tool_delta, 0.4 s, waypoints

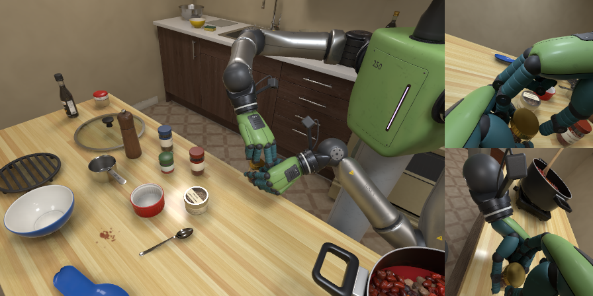R 106 443 518, -1 100 0, 50 1 -87, 42, tips 15 18 124, 23 75 125, 6 75 125, -10 41 66, -21 39 59. L 85 487 512, -73 50 46, 53 0 85, 19, tips 14 -13 123, 17 -50 125, 6 -45 62, -10 -43 56, -22 -42 51. Camera 581, 1 61 79, 100 -2 0

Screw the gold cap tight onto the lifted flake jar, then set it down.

R500498501500500500501t500500500i500501500m500501499r500500500l500500500 L500500500500499500485t504463491i507531483m500500500r500500500l500500500
